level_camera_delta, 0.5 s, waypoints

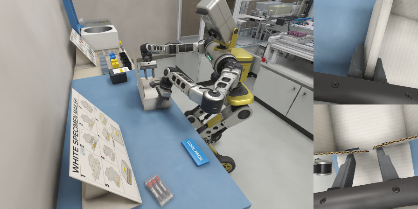R -60 561 1062, 11 88 -45, -97 0 -25, 38. L -12 595 806, -35 93 -9, -24 0 97, 10. Base. Camera 1399, -2 59 81, 100 3 0

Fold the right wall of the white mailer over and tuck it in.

R512502432500500500572 L497512499499500501497 B500500500
